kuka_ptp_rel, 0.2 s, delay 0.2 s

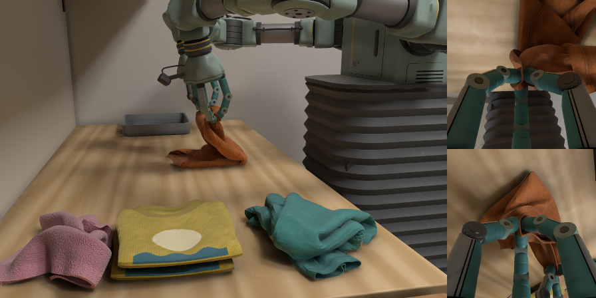R joints 89 25 -82 84 145 -121 -17, 503 -98 126, -23 12 -97, -46 86 22, 3, tips 0 -10 144, 8 4 143, -8 4 143. L joints 100 18 -102 81 -95 101 -27, 503 44 126, -23 -12 -97, 57 -82 -3, 1, tips 0 10 144, 7 -4 143, -7 -4 143. Torso joints 262. Base. Camera 659 992 289, -18 -95 -24, -98 19 0

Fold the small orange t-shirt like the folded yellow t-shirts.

R: PTP_REL {A1 -0.81, A2 -1.01, A3 0.22, A4 -3.04, A5 -0.15, A6 -0.72, A7 -2.15}
R: GRIP(16.1)
L: PTP_REL {A1 -0.72, A2 -0.79, A3 -0.41, A4 -2.44, A5 0.12, A6 0.13, A7 -1.76}
L: GRIP(16.6)
